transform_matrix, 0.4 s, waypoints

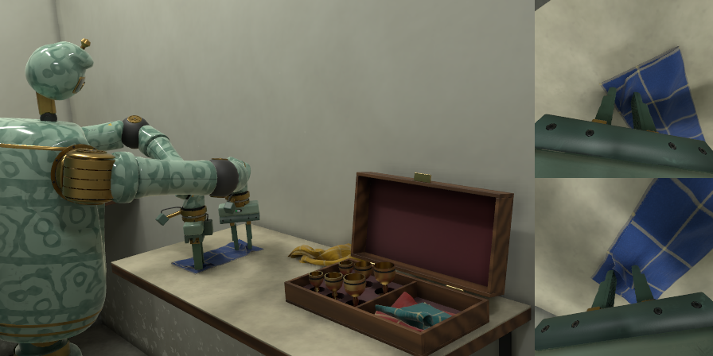R 582 -16 19, 2 -2 -100, -81 59 -2, 26. L 421 -45 18, 0 1 -100, 60 80 1, 26. Base. Camera -373 -1504 586, 57 80 -21, 80 -59 -8
right matrix: -0.588 -0.808 0.016 0.582 -0.809 0.588 -0.017 -0.016 0.004 -0.023 -1.000 0.019; gripper: 0.026
left matrix: -0.802 0.597 0.004 0.421 0.597 0.802 0.006 -0.045 0.001 0.007 -1.000 0.018; gripper: 0.026
base: 0.000 0.000 0.000

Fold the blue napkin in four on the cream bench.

right matrix: -0.585 -0.811 0.016 0.586 -0.811 0.585 -0.016 -0.020 0.004 -0.023 -1.000 0.047
left matrix: -0.797 0.604 0.004 0.417 0.604 0.797 0.005 -0.049 0.000 0.006 -1.000 0.045
